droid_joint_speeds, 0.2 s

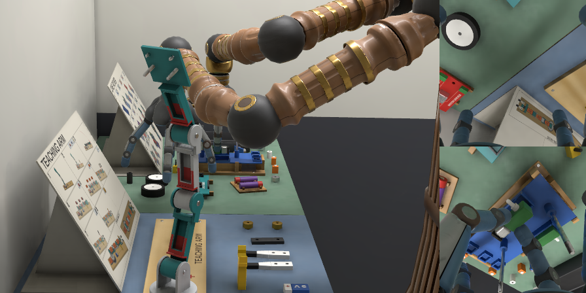R joints -49 80 107 120 -72 -81 13, 552 -315 88, 0 0 -100, 4 -100 0, 13, tips 0 -16 178, 123 0 174, 0 16 178, -124 0 174. L joints 19 58 -76 94 55 -104 69, 667 -27 112, 5 2 -100, -100 -5 -5, 195, tips 0 110 179, 110 0 179, 0 -110 179, -110 0 179. Torso joints 414. Base. Camera 506 1751 652, 2 -96 -27, -100 -2 2

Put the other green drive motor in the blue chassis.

[0.03, -0.02, 0.05, 0.01, 0.09, 0.00, -0.05, 1.00, 0.000, 0.000, 0.000, 0.000, 0.000, 0.000, 0.000, 0.000, 0.000, 0.000, 0.000, 0.000, 0.00, 0.00, 0.00, 0.00, 0.00, 0.00, 0.00, 0.00, 0.000, 0.000, 0.000, 0.000, 0.000, 0.000, 0.000, 0.000, 0.000, 0.000, 0.000, 0.000, -0.001, 0.000, 0.000, 0.00]
